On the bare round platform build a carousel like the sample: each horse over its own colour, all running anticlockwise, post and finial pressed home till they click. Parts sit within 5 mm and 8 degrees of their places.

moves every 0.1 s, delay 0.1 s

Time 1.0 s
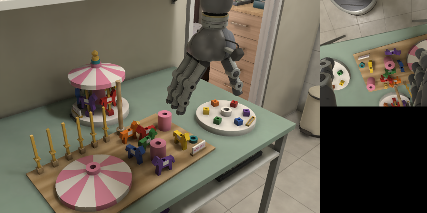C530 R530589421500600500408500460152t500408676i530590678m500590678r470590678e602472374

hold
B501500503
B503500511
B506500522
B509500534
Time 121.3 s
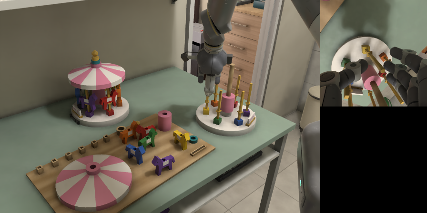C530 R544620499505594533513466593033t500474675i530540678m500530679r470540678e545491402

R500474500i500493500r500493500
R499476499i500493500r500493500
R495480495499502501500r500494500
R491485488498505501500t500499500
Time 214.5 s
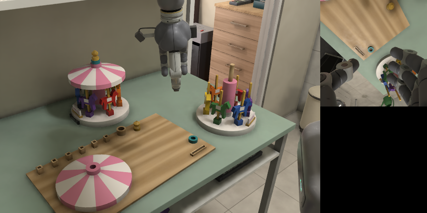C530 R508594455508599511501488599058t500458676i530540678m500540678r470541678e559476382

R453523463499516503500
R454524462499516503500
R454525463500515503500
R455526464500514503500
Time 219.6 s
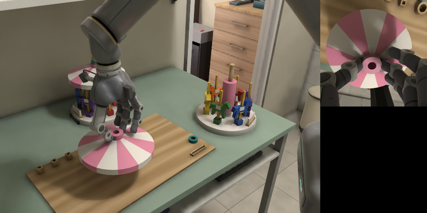C530 R473614423503600506558494581032t500468676i530536678m500523681r470536678e535490370

R548469531500506499500
R548471531499506499500
R549473532499505499500
R549474532500506499500
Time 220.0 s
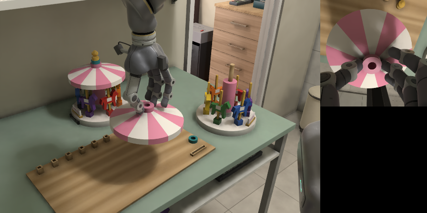C530 R494601437503600505565494576032t500468676i530536678m500523681r470536678e550479374

R550475532500506499500
R550477533500505499500
R551479534500505499500
R551481533500505499500
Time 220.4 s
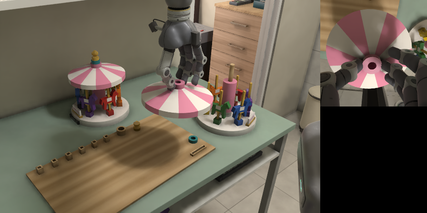C530 R516590451504600504571494571032t500468676i530536678m500523681r470536678e563474377

R548484530501504499500
R543487527500503499500
R535491523500502499500
R528495519
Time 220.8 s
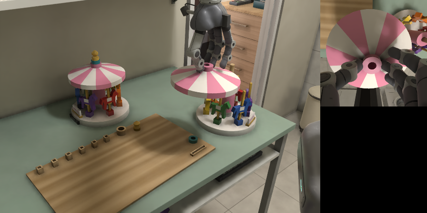C530 R537583464504600504575494566032t500468676i530536678m500523681r470536678e571472380

R519498512
R511499507
R504499503500501500500
hold
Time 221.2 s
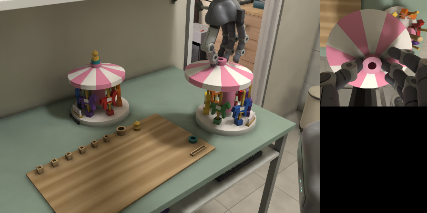C530 R547582471505600504575494565032t500468676i530536678m500524681r470536678e572472383

hold
R504500506501500499500
R508500513
R511500521
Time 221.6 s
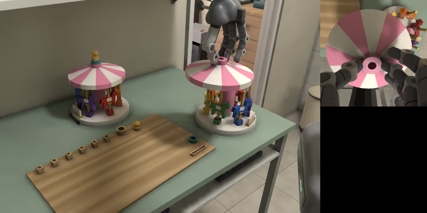C530 R547582472505600504576493565032t500468676i530536678m500524681r470536678e571472383

R514499525
R516499527
R516499527
R516500528501500499500
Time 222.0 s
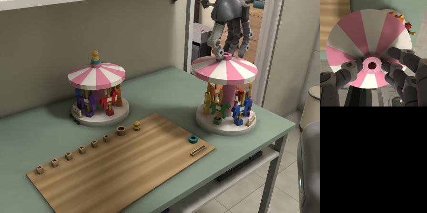C530 R553582482506600504576493565032t500468676i530536678m500524681r470536678e567475390

R516500528
R516499527
R515500525
R511504518
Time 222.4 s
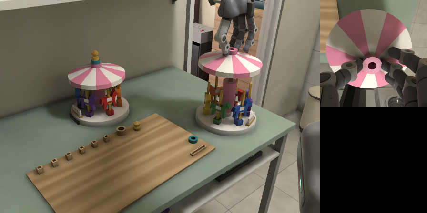C530 R560582495506600505576492565032t500468676i530536678m500524681r470536678e564479399

R507507512
R503508505
R501509501
R500509499
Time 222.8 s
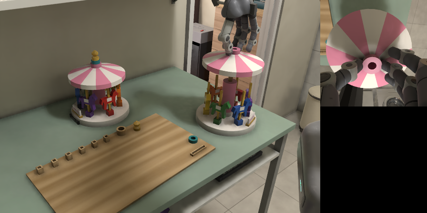C530 R564585501506600505576492565032t500468676i530536678m500524681r470536678e562482404

R500511499
R500519500
R500526500
R500528500
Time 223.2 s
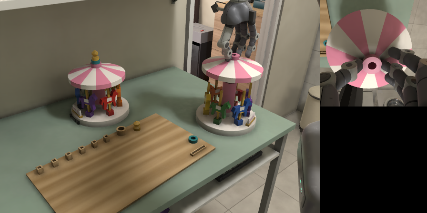C530 R564591501506600505576492565032t500468676i530536678m500524681r470536678e561484406

R500525500
R500518499
R500510499
hold
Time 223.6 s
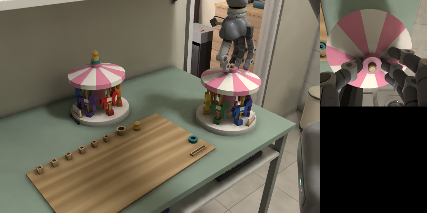C530 R564602501506600505576492565032t500468676i530536678m500524681r470536678e558487410

R500500500
hold
hold
R500500500t500501500i500501500m500490497r500501500
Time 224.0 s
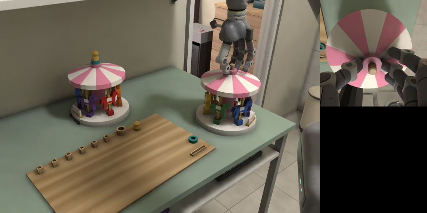C530 R564603501506600505576492565032t500468676i530536678m500524681r470536678e558487410

Rt500493504i500512502m500501501r500512502
Rt500475507i500537503m500526505r500537502
Rt500453503i500561495m500549502r500560495
Rt500451499i500569481m500560496r500569481
Rt500463495i500552477m500544493r500545483
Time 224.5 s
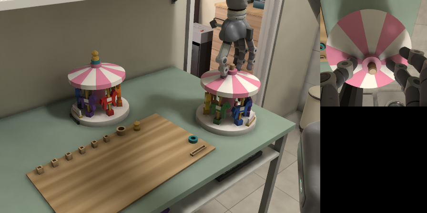C530 R564603501506600505576492565076t500447682i530571682m500546686r470571681e558487410

Rm500524494r500523487
Rt500488496i500512490r500513490
Rt500493497r500510492
R500499500t500501498m500497499
